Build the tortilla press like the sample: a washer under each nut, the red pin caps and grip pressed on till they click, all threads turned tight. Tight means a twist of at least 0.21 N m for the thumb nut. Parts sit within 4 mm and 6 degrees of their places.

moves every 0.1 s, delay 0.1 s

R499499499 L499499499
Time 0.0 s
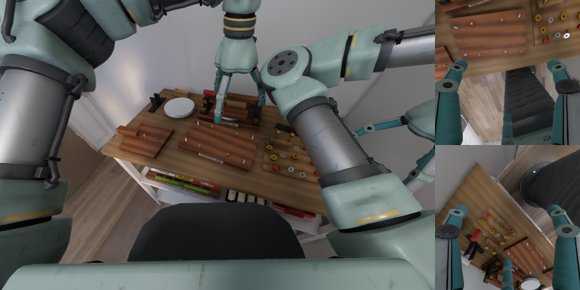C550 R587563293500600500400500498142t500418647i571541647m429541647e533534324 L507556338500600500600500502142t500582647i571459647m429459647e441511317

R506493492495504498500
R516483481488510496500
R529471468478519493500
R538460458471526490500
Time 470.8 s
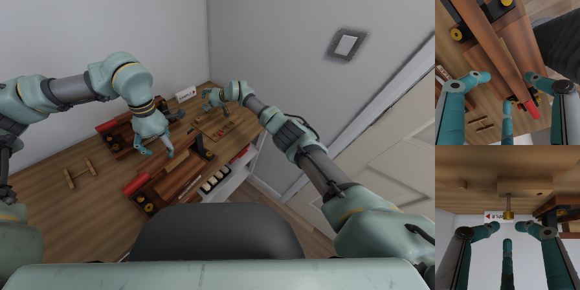C551 R481608417441557556419459457031t500476647i520512646m479512646e553577323 L450594327502600497579496439068t500542646i536479646m464479647e384543304

hold
hold
hold
B502497503
B509489512
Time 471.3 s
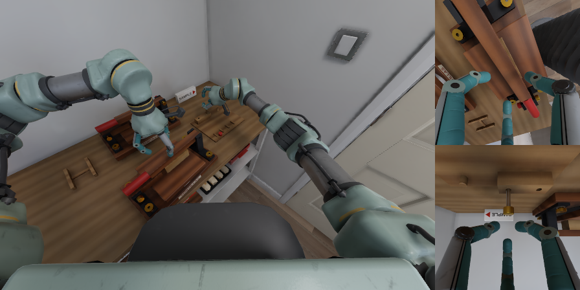C551 R481607417441558556419459457031t500476647i520512646m479512646e554577323 L450593327502600497579496439068t500542646i536479646m464479647e384542304

R502498498 B518477525
B527465537
B534457546
B538453550
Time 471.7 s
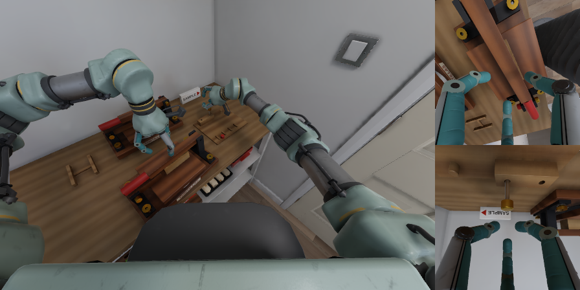C550 R482606418441558557419460457031t500476647i520512646m479512646e556577325 L451593329502600497579496439068t500542646i536479646m464479647e387542306

B538453551
B535456548
B530463541
B522473530
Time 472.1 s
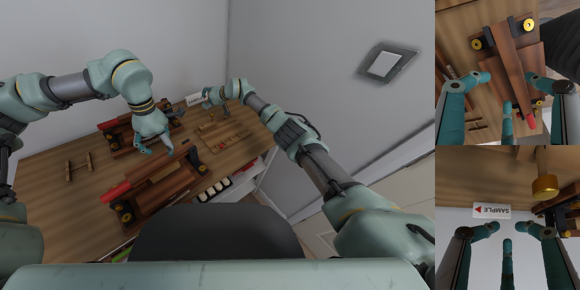C551 R480607417441557556420459457031t500476647i520512646m479512646e552577323 L449594327501600496579497439068t500542646i536479646m464479647e382542303

B512485516
hold
hold
hold
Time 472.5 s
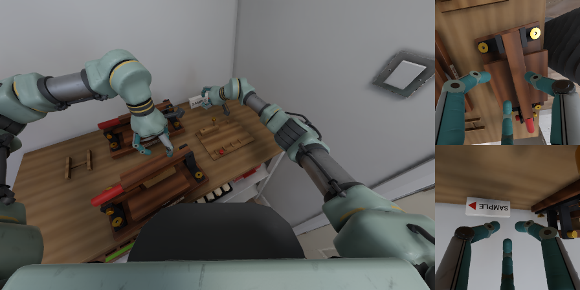C551 R480607416441558556420459457031t500476647i520512646m479512646e553577322 L449593326502600496579497439068t500542646i536479646m464479647e382542302

hold
hold
hold
hold
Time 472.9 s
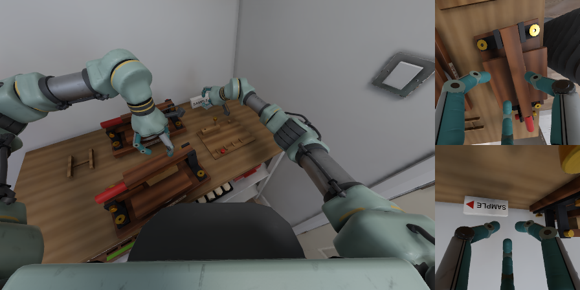C550 R481606417441558556419459457031t500476647i520512646m479512646e554577324 L450593328502600497579496439068t500542646i536479646m464479647e384542304

hold
hold
hold
hold
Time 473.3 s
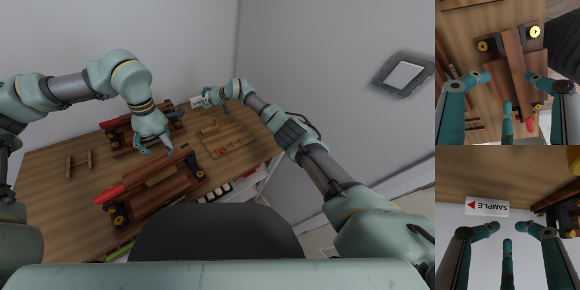C551 R481606417441557556419459457031t500476647i520512646m479512646e554577323 L450593327502600497579496439068t500542646i536479646m464479647e384542304

hold
R516496502498504499500
R532494506496509497500
R552493511493515495500
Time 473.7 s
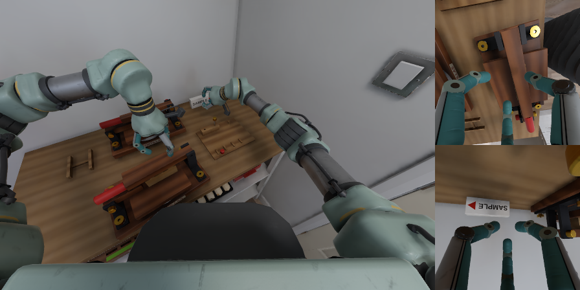C551 R483606417442558557418459459031t500476647i520512646m479512646e554576323 L450594327502600497579496439068t500542646i536479646m464479647e384542304

R560496513492517494500
R553504512494515495500
R537513508496511496500
R520512503
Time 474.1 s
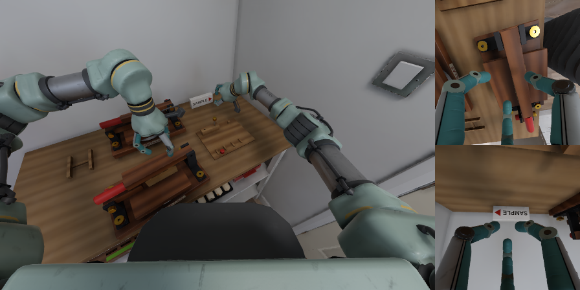C551 R499607422455566561411462475031t500476647i520512646m479512646e560572324 L450593327502600497579496439068t500542646i536479646m464479647e384542304

R509508500
hold
hold
hold
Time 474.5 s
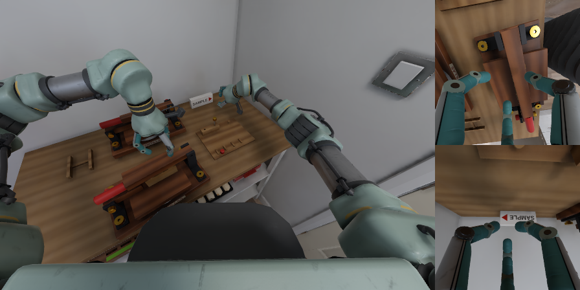C551 R503610423458567562410463479031t500476647i520512646m479512646e561573324 L450593327502600497579496439068t500542646i536479646m464479647e384542304

hold
hold
hold
R500499498
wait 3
R496494484499490500500
R491490470498480499500
R487486454498468498500
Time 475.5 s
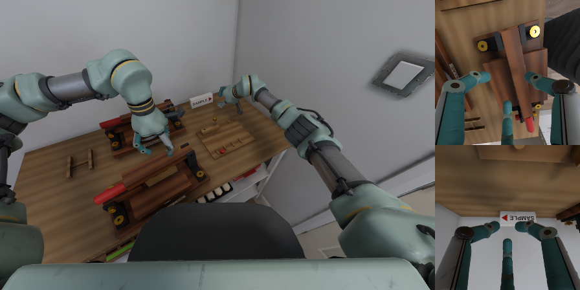C551 R502610422457567561410463478031t500476647i520512646m479512646e561573324 L450593327502600497579496439068t500542646i536479646m464479647e384542304

R483485444498460499500
R481487438499456500500
R480491437500455502500
R484501448500463502500
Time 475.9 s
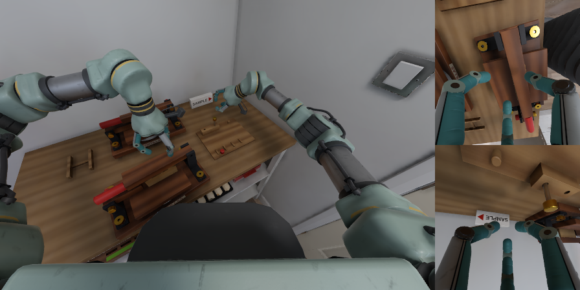C551 R497606407440569540423464448031t500476647i520512646m479512646e569573323 L450593327502600497579496439068t500542646i536479646m464479647e384542304

R489511463500474502500
R494512479500485502500
R497509489
hold
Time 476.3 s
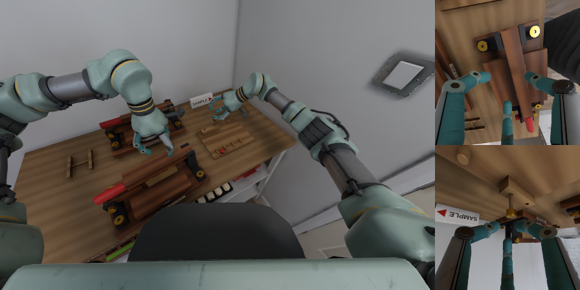C551 R493608393429568519444463426031t500476647i520512646m479512646e571575322 L450593327502600497579496439068t500542646i536479646m464479647e384542304

hold
hold
hold
R500502498
R499507497500500499500
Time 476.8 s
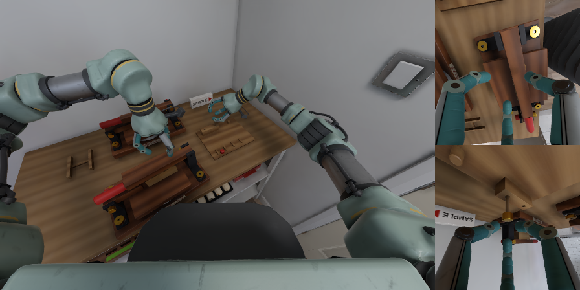C551 R492609392428567517447462424031t500476647i520512646m479512646e571575321 L450593327502600497579496439068t500542646i536479646m464479647e384542304

R499511497
R500512497
R501509498
hold
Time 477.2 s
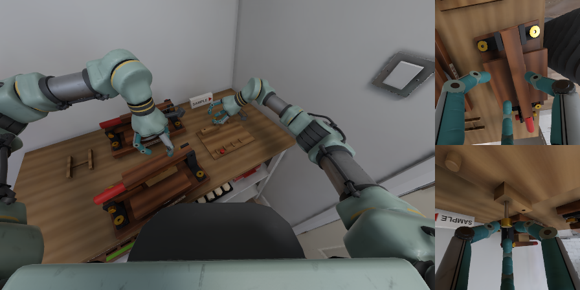C551 R492613392429568517446463424031t500476647i520512646m479512646e571577321 L450593327502600497579496439068t500542646i536479646m464479647e384542304

hold
hold
Rt500504500i497498500m503498500
Rt500505500m504498500
Rt500505500i496497500m504498500
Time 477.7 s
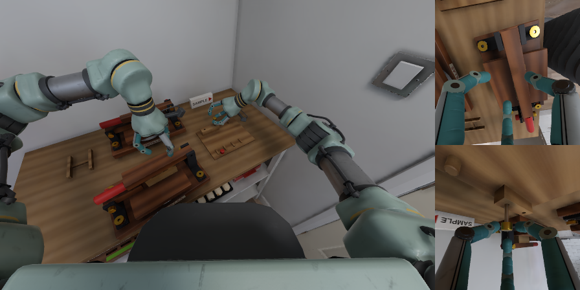C551 R492614392429568517446463424030t500477647i520512646m480512646e571577321 L450593327502600497579496439068t500542646i536479646m464479647e384542304

Rt500504500i496497500m504498500
Rt500502499i498499499m502499499
Rt500507497i492495496m508496496
Rt500511494i487492492m513493493
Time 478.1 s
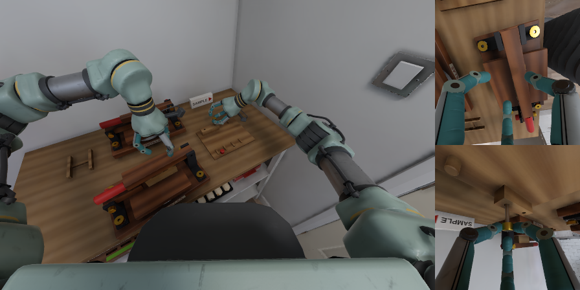C551 R492614392429568517446463424022t500481647i517510647m484509646e571577321 L450593327502600497579496439068t500542646i536479646m464479647e384542304

Rt500512494i486490492m513492493
Rt500512495i486489492
hold
Ri488488492
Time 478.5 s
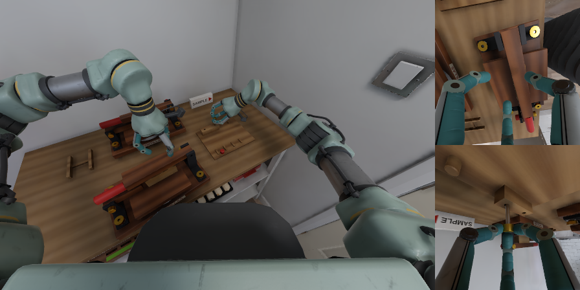C551 R492614392429568517446463424010t500484645i514511645m495503641e570577321 L450593327502600497579496439068t500542646i536479646m464479647e384542304

R500499498
Rt500509496i490488494m502499499
Rt500507497i493490495m499501500
hold
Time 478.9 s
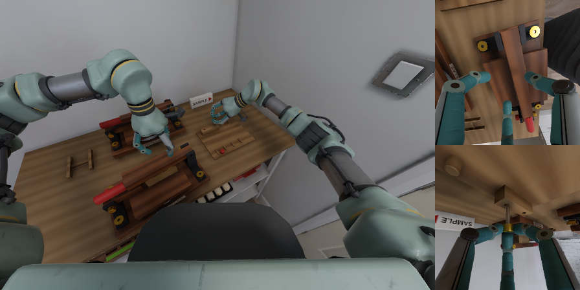C551 R492614392429568517446463424010t500484646i514511646m495503641e570577321 L450593327502600497579496439068t500542646i536479646m464479647e384542304

R501497498i493489495m499500501
R501492498i492489495
R501486498
R501481498
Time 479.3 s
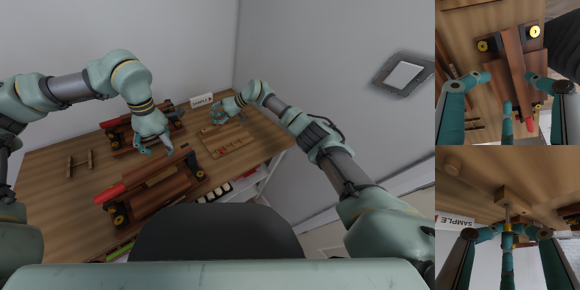C551 R492613392429568517446463424011t500484646i515510646m494503641e571577321 L450593327502600497579496439068t500542646i536479646m464479647e384542304

R500480498t500508496i491489494m501499499
R500479498t500509495i490488493m502499498
R500478499t500510495i488487492m504498497
R501476499t500511495
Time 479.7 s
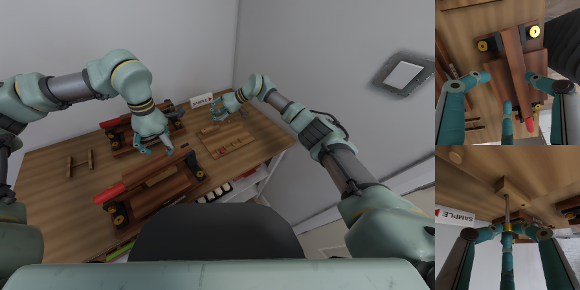C551 R492608392429568517446463424010t500484646i515510646m495503640e571575322 L450593327502600497579496439068t500542646i536479646m464479647e384542304

R501475498
R501480498
hold
hold
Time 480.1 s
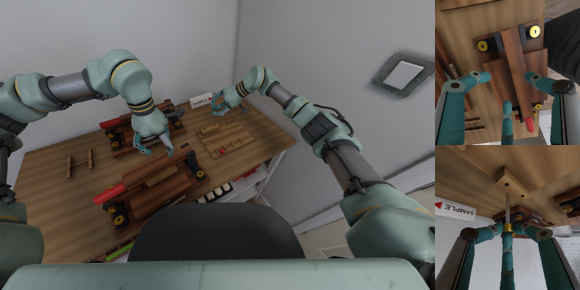C551 R492601392429568517446463424009t500483646i514510646m496502639e572571322 L450593327502600497579496439068t500542646i536479646m464479647e384542304

hold
Ri489486492m501500500
hold
hold
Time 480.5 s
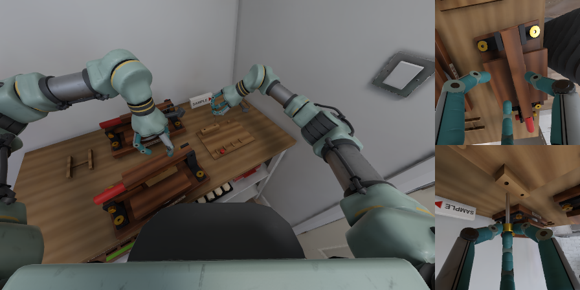C551 R492601392429568517446463424009t500483646i514510646m497502640e572570322 L450593327502600497579496439068t500542646i536479646m464479647e384542304

B498501494
B495504484
B491508471
Ri490485492 B488511460
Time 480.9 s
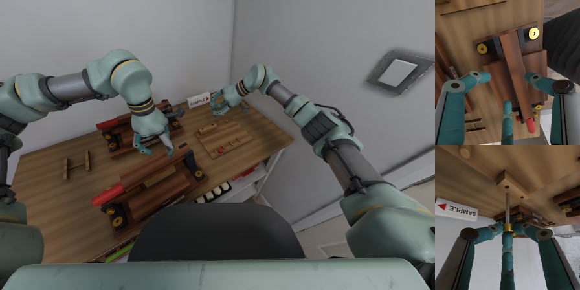C551 R492601392429568517446462424009t500483646i514510646m497502640e571570323 L450594327502600496579496439068t500542646i536479646m464479647e383542302

R500497497 B485513450
B482515441
B480518433
B478520426
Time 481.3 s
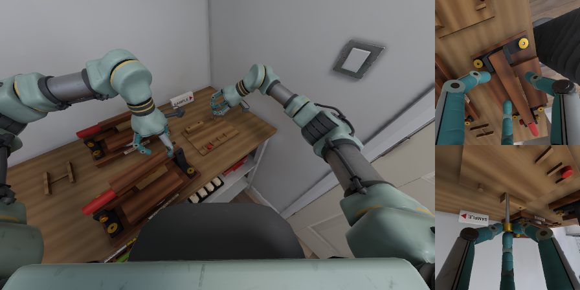C551 R492601392429568517446463424009t500483646i515509646m497502640e571570325 L450593327502600497579496439068t500542646i536479646m464479647e383542302

B477521422
B476522419
B476522418
B476522419
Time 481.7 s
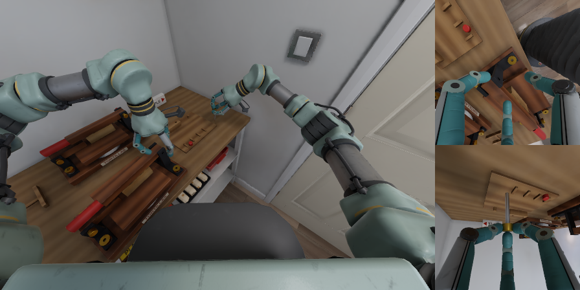C551 R492600392429568517446463424009t500483646i515509646m497502640e570570326 L450593327502600497579497439068t500542646i536479646m464479647e382542302

B477521422
B479520426
B480518432
B482515440
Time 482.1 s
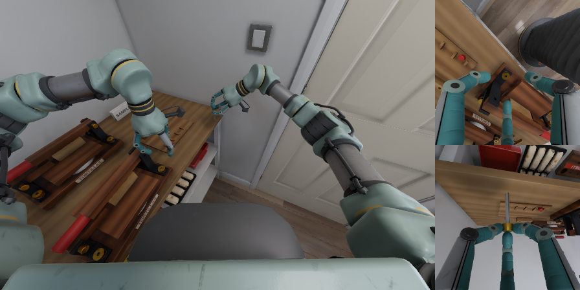C550 R492600392429568517446463424009t500483646i515509646m497502640e570570326 L450593328502600497579497439068t500542646i536479646m464479647e383542303

B485513450
B488510460
B491508471
B495504483
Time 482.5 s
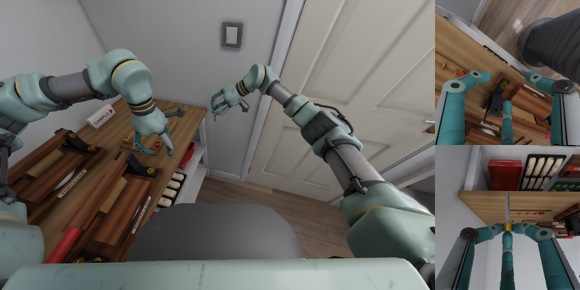C550 R492600392429568517446463424009t500483646i515509646m497502640e571570324 L450593328502600497579496439068t500542646i536479646m464479647e383542304

Rt500512494i490484492
hold
hold
hold
